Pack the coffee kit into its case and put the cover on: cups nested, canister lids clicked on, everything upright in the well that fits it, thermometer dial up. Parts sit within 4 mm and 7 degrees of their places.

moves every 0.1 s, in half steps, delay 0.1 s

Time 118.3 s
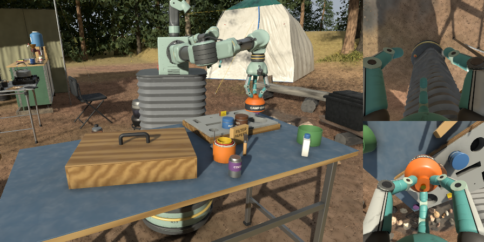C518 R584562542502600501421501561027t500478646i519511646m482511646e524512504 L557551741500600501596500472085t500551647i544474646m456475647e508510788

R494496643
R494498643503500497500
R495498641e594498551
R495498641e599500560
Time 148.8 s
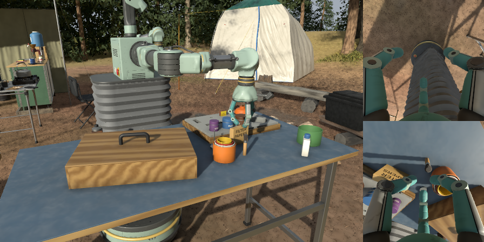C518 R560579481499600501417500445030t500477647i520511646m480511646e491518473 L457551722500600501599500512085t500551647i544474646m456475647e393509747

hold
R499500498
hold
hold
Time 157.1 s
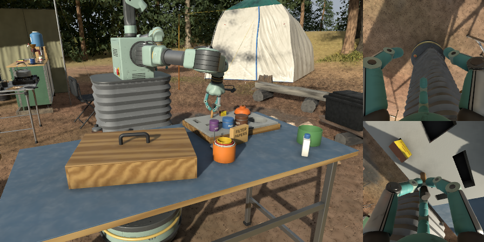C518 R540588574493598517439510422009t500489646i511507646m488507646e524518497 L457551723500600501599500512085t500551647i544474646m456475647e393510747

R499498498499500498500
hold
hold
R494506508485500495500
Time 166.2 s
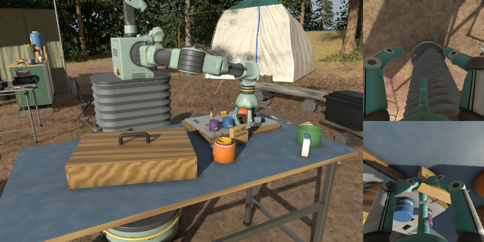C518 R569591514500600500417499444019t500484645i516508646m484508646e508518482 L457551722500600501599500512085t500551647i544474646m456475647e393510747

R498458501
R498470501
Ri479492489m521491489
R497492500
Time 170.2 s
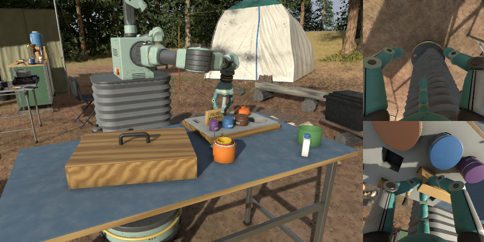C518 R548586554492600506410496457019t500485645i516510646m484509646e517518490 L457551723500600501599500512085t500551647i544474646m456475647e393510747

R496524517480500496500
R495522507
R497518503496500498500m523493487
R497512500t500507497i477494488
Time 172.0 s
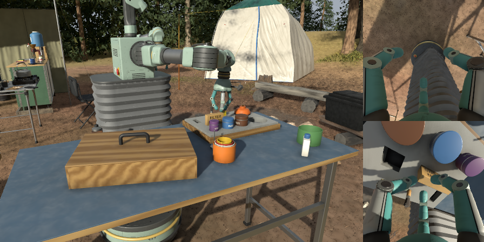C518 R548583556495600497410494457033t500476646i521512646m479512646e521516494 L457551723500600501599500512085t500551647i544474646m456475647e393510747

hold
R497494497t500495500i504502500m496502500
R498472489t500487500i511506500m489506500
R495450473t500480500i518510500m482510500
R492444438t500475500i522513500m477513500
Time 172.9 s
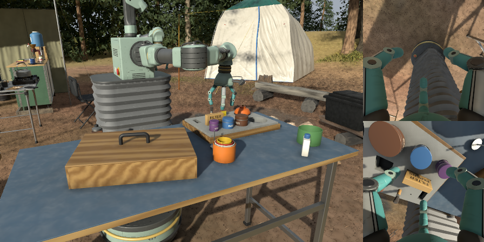C518 R546574536496600498409495458100t500442647i550529647m450529647e506515481 L457551722500600501599500512085t500551647i544474646m456475647e393510747

R485498363
R485498363500502497500e398522456
R482498363500502497500e405524463
R482498363
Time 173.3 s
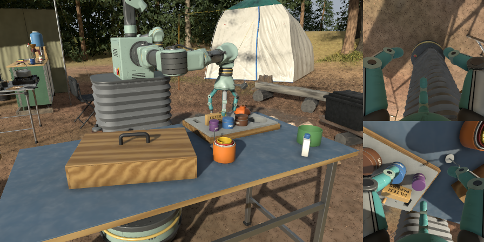C518 R544574516497600499409497459101t500441647i551529647m449529647e492518474 L457551722500600501599500512085t500551647i544474646m456475647e393510747

R482498363500502497500
R485498363500502497500
R485500363500504497500
R486514370500504497500e450508491
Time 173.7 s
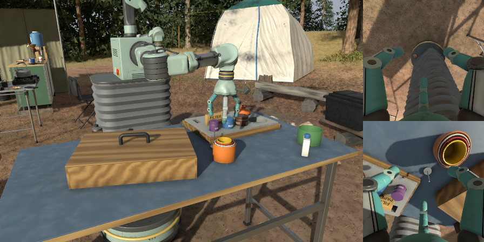C518 R541574489498600500408498461101t500441647i551529647m449529647e475520469 L457551722500600501599500512085t500551647i544474646m456475647e393510747

R486532383e461514494
R489552417
R494558450499500498500
R496544480
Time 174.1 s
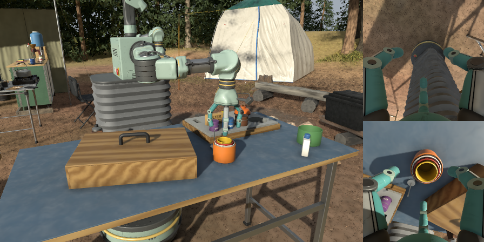C518 R539582473499600500407499462102t500441647i551529647m449529647e470523468 L457551722500600501599500512085t500551647i544474646m456475647e393509747

R498522494
hold
hold
hold
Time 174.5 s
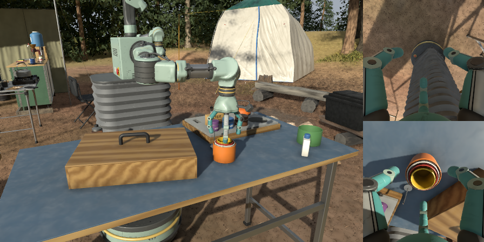C518 R539585472499600500408499462102t500441647i551529647m449529647e470523468 L457551722500600501599500512085t500551647i544474646m456475647e393509747

R497516500
R497536500
R497550500
R498548501
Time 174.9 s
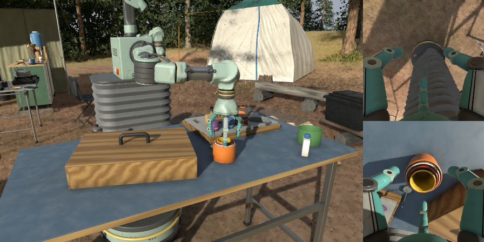C518 R539590472499600500408499462102t500441647i551529647m449529647e470524468 L457551722500600501599500512085t500551647i544474646m456475647e393509747

R498532501500500497500
hold
hold
hold
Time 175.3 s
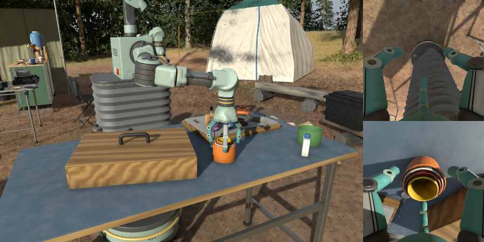C518 R539594472500600500407500462102t500441647i551529647m449529647e470525468 L457551722500600501599500512085t500551647i544474646m456475647e393509747

Rt500506500i497498500m503498500
R497498500t500507500i496498500m504498500
Ri496498500m504498500e500506500
Rt500502500i496498500m504498500
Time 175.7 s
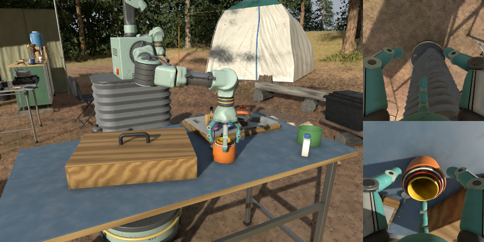C518 R539594472500600500408500462093t500447647i548528647m452527647e469525468 L457551722500600501599500512085t500551647i544474646m456475647e393509747

Ri496498500m504498500
Ri496497500m504498500
Rt500502500i496497500m504498500
Rt500504500i496497500m504498500
Rt500505500i496498500m504498500
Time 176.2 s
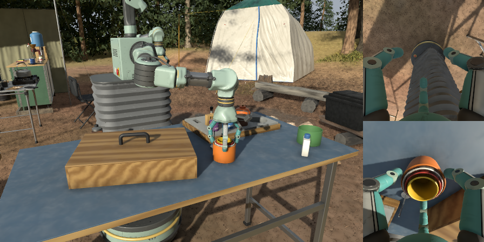C518 R539594472500600500408500462085t500449647i543525647m457525647e469526468 L457551722500600501599500512085t500551647i544474646m456475647e394510747

Rt500502500
Rt500508499i489494498m511493498
Rt500514498i481489496m519489496
Rt500517497i479488495m521488495
Rm521488496
hold
R498494501
R498490501t500515498
R498478501
R497466500
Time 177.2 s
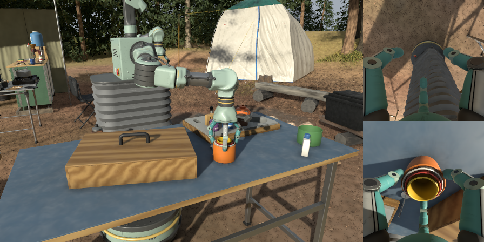C518 R539594472500600500407500462081t500451646i542524646m458524646e469526468 L457551722500600501599500512085t500551647i544474646m456475647e394510747

R497458500
R497456500
R498466501
hold
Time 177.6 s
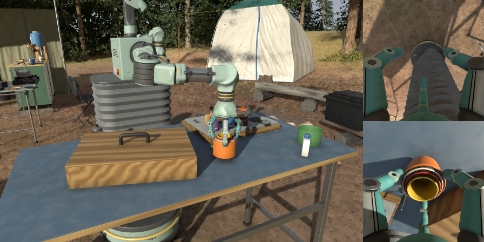C518 R539588472501600500408501462081t500451646i542524646m458524646e469524468 L457551722500600501599500512085t500551647i544474646m456475647e394510747

R498492501
hold
hold
hold
R497468500
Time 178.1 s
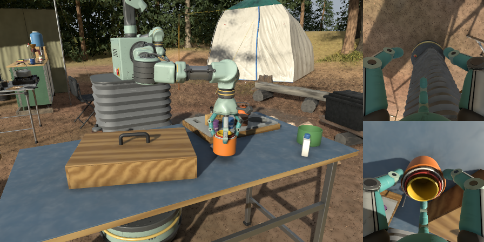C518 R539587472500600500408500462081t500451646i542524646m458524646e469524468 L457551722500600501599500512085t500551647i544474646m456475647e394510747

R498438501e503492500
R504404502
R515390505
R546400513
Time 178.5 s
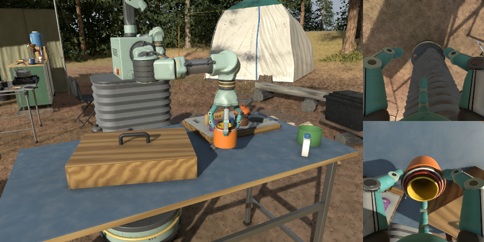C518 R540574472501600500407501462081t500451646i542524646m458524646e470521468 L457551722500600501599500512085t500551647i544474646m456475647e393509747

R579424521
R607458526
R620482529
R621494530
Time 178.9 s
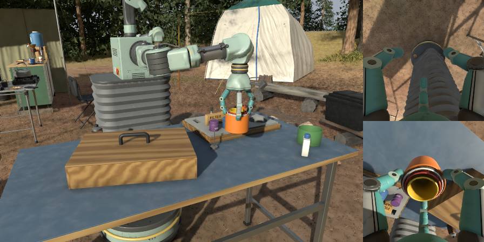C518 R556565476500600500408500462081t500451646i542524646m458524646e486516472 L457551722500600501599500512085t500551647i544474646m456475647e393509747

R617496529
R600494524
R579496519
R547496512
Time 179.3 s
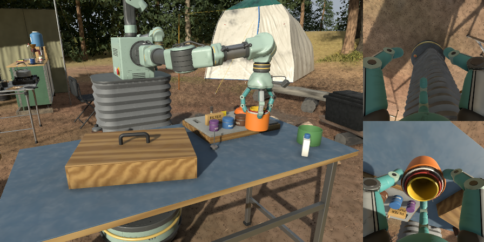C518 R574565480500600500408500462081t500451646i542524646m458524646e504515480 L457551722500600501599500512085t500551647i544474646m456475647e393509747

hold
hold
hold
hold
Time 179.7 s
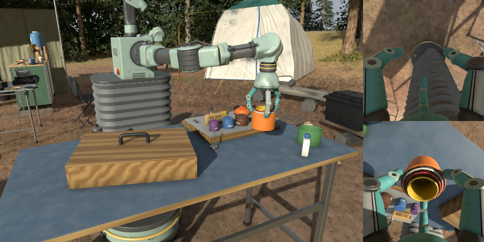C518 R577565481500600500407500462081t500451646i542524646m458524646e507515482 L457551722500600501599500512085t500551647i544474646m456475647e393509747

hold
B502500500
B509500500
B519500500
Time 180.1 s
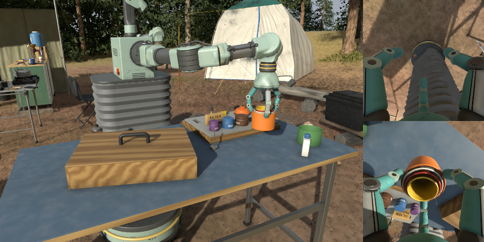C518 R578565481501600500408501462081t500451646i542524646m458524646e508515483 L457551722500600501599500512085t500551647i544474646m456475647e394509747

B530500499
B540501499
B548501499
B554501499
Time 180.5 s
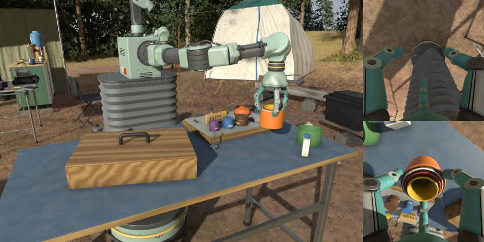C518 R592565487501600500407501462081t500451646i542524646m458524646e522515489 L472551729500600501599500512085t500551647i544474646m456475647e408509754

B557501499
B560501499
R494494500500500500500 B560501499
B559500499
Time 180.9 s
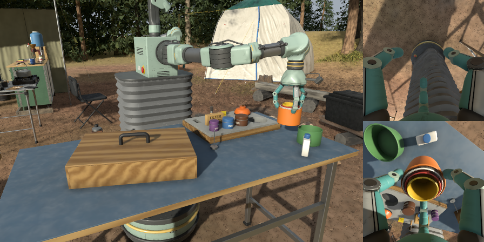C518 R613565496500600500407500463081t500451646i542524646m458524646e543515498 L494551738500600501599500511085t500551647i544474646m456475647e430509763

B555500499
B549500499
R494494500 B542501499
B533501499
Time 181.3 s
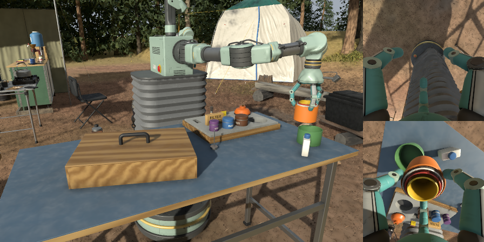C518 R632566504500600500407500463081t500451646i542524646m458524646e561515506 L514551747500600501599500511085t500551647i544474646m456475647e449509771

B523501499
Ri479489496m520487496 B512500500
hold
hold
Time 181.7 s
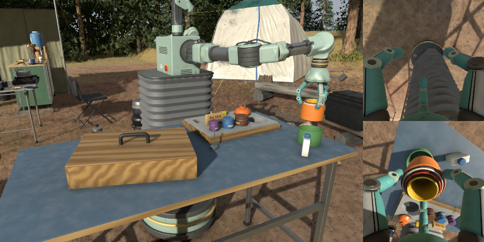C518 R637565507500600500407500463081t500451646i541524646m458524646e566515508 L519551749500600501599500511085t500551647i544474646m456475647e455510774

hold
hold
hold
R509510511
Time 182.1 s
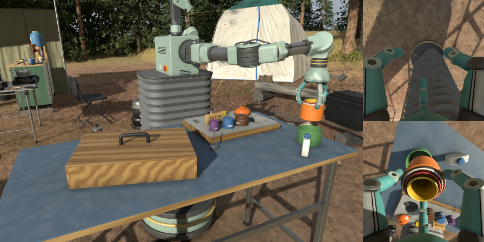C518 R637565507500600500407500463081t500451646i541524646m458524646e567515508 L519551749500600501599500511085t500551647i544474646m456475647e455509774

R512522516
R510536515
R506540510
R501530504
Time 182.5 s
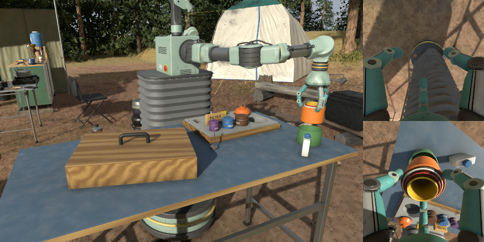C518 R639571509500600500407500463081t500451646i541524646m458524646e569516510 L519551749500600501599500511085t500551647i544474646m456475647e455509774

hold
hold
L496498501
hold
hold
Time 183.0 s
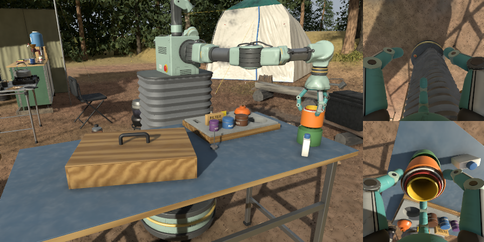C518 R639573509500600500407500463081t500451646i541524646m458524646e569517510 L519551749500600501599500511085t500551647i544474646m456475647e455509774

Ri481488496m521488496
R497502500
R496516498
R495528497
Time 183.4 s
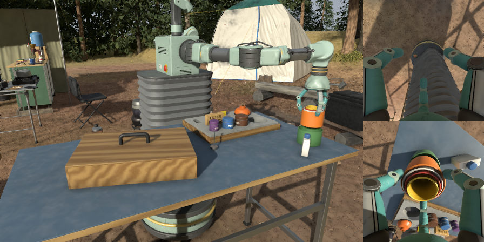C518 R639574509500600500407500463081t500451646i541524646m458524646e569517510 L518551749500600501599500511085t500551647i544474646m456475647e455509774

R495532497
R494536500
R496546501
R497556503
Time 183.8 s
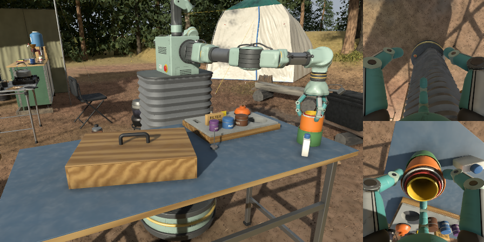C518 R639581508500600500407500463081t500451646i541524646m458524646e568518509 L518551749500600501599500511085t500551647i544474646m456475647e455509774

R498564501
R498552501
R497530500
R496508501
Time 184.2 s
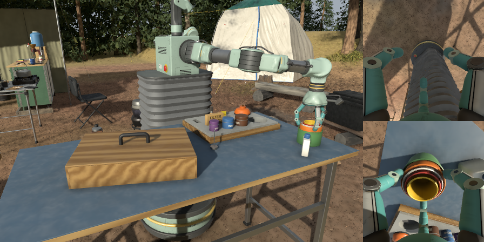C518 R639591509500600500407500463081t500451646i541524646m458524646e569521510 L519551749500600501599500511085t500551647i544474646m456475647e455509774

hold
hold
hold
Rt500509499i489494498m512493498
R498496501t500501500i499499500m501499500
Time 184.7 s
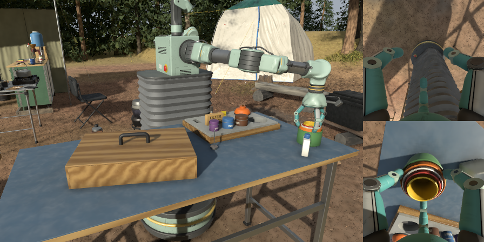C518 R639591508500600500407500463082t500450646i542524646m458524646e569521510 L518551749500600501599500511085t500551647i544474646m456475647e455509774

Rt500499500i501501500m499501500
Rt500497500i502501500m498501500
Rt500497500i503502500m497502500
Rt500493500i507504500m494503500
Rt500488500i512507500m489506500
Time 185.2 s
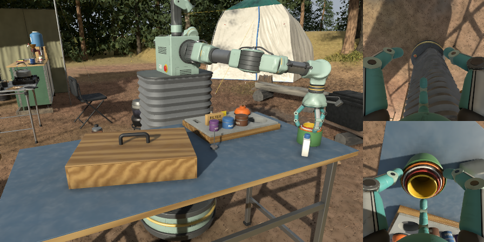C518 R639591509500600500407500463088t500447647i544526646m455526647e569521510 L518551749500600501599500511085t500551647i544474646m456475647e455509774

Rt500490500
hold
Rm497502500
hold
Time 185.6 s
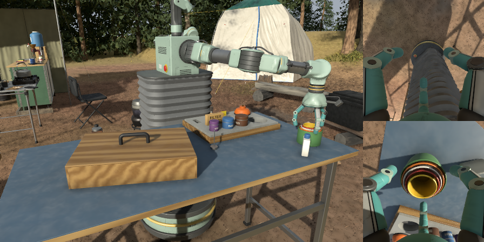C518 R639591509500600500407500463111t500436647i555532646m445532647e569521510 L518551749500600501599500511085t500551647i544474646m456475647e455509774

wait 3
R497506500
R497522500
R498532501
R498524501
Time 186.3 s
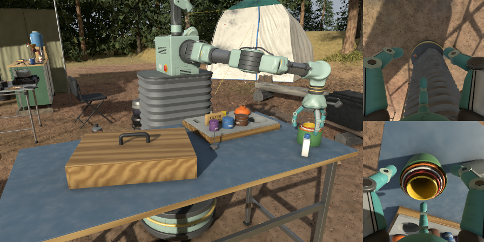C518 R639594509500600500407500463112t500436647i555532646m445532647e570522510 L518551749500600501599500511085t500551647i544474646m456475647e455509774

hold
hold
hold
Rt500506500i497498500m502499500
Rt500507500i495497500m504498500
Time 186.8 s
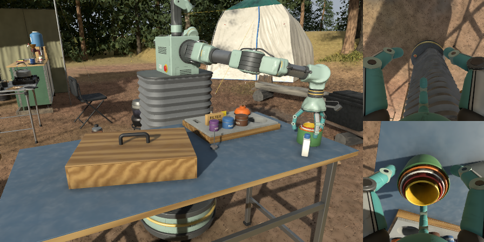C518 R639596509500600500407500463111t500437647i555532646m445532647e570522511 L518551749500600501599500511085t500551647i544474646m456475647e455509774

hold
Rt500502500i495497500m504498500
Ri495497500m504498500
Ri495497500m504498500
Rt500502500i495497500m504497500
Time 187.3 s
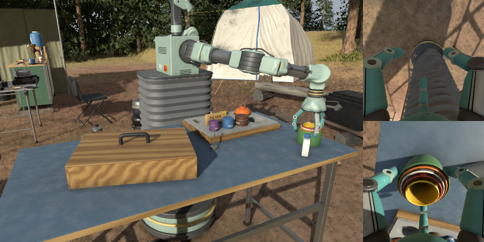C518 R639596509500600500407500463098t500442647i548528646m450529647e570522511 L518551749500600501599500511085t500551647i544474646m456475647e455509774

Rt500503500i499500500m504497500
Rt500504500m504497500
Rt500504500m500501500
Rt500506500i489494500m509495500
Rt500515499i478487497m521488497
Rt500523497i468481493m532481493
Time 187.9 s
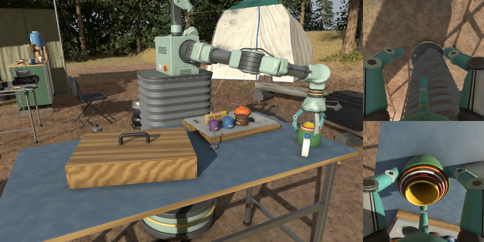C518 R639596509500600500407500463091t500446647i546526647m453527647e570522511 L518551749500600501599500511085t500551647i544474646m456475647e455509774

hold
Ri470483493
Rt500523497i470484493
R497492500
R497480500
R497466500
R498456501
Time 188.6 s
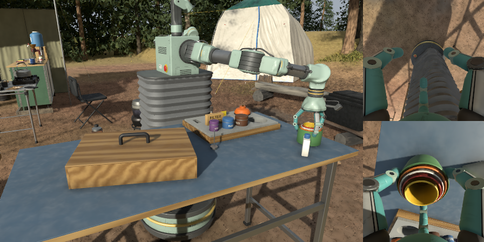C518 R639594509500600500407500463090t500446647i545526647m454527647e569522510 L519551749500600501599500511085t500551647i544474646m456475647e455509774

R498452501
R497464503
R496478501
hold
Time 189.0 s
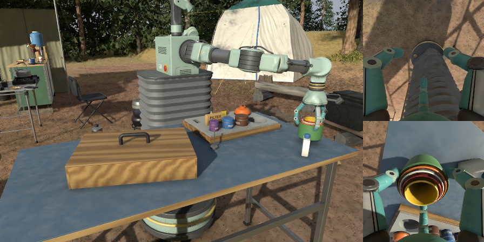C518 R639589509500600500407500463090t500446647i545526647m454527647e569520510 L518551749500600501599500511085t500551647i544474646m456475647e455509774

hold
hold
R498464501
R497430503500498500500
R492392509
